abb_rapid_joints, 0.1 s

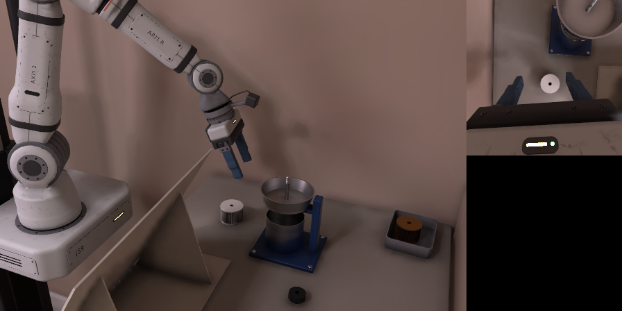R joints -27 6 125 -14 29 -150, 485 188 990, 38 6 -92, 14 -99 -1, 76. Torso joints 442. Base. Camera 846 -726 1499, -35 83 -44, 92 39 1
MoveAbsJ [-27.0,5.7,124.8,-13.8,28.7,-150.1], vmax, fine, tool0;
g_MoveTo 75.5;
Set_torso [442.4];
Set_base [0.0,0.0,0.0];

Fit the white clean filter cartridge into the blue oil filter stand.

MoveAbsJ [-26.6,8.5,130.3,-17.2,21.2,-147.0], vmax, fine, tool0;
